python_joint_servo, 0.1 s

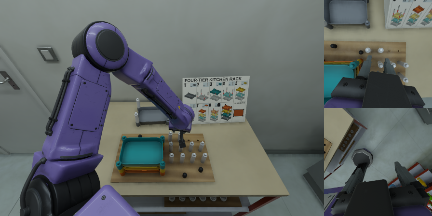R joints 165 -15 -52 100 52 -99 -23, 372 -454 475, 0 0 -100, 0 -100 0, 94. L joints 138 20 17 116 -82 -41 118, 519 254 159, 36 20 -91, 47 -88 -1, 38. Torso joints 833. Base. Head 38 44. Camera 115 50 733, 57 44 -69, 61 -79 0
right.servo_j([2.876, -0.269, -0.905, 1.752, 0.908, -1.732, -0.396])
right.gripper.move(0.094)
left.servo_j([2.402, 0.346, 0.289, 2.024, -1.438, -0.710, 2.061])
left.gripper.move(0.038)
torso.move(0.833)
base.move(0.000, 0.000, 0.000)
head.move(0.656, 0.761)

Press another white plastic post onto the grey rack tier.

right.servo_j([2.877, -0.269, -0.905, 1.752, 0.908, -1.733, -0.396])
left.servo_j([2.341, 0.126, 0.392, 2.003, -1.520, -0.766, 2.390])
head.move(0.654, 0.761)
